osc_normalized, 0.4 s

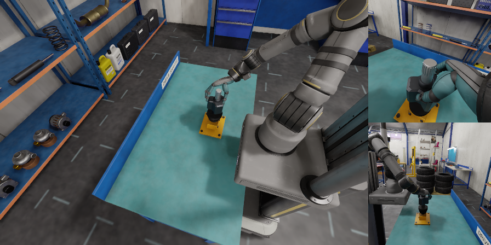R 314 -125 189, 0 56 -83, 100 3 2, 58, tips 12 7 105, 17 77 107, 3 77 105. Base. Camera 266 417 747, 21 -55 -81, -95 -31 -4

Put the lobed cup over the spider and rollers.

[0.000, -0.001, -0.063, 0.000, 0.000, 0.000, -0.07, 0.000, 0.000, 0.000, 0.000, 0.000, 0.000, 0.000, 0.000, 0.000, 0.000, 0.000, 0.000]
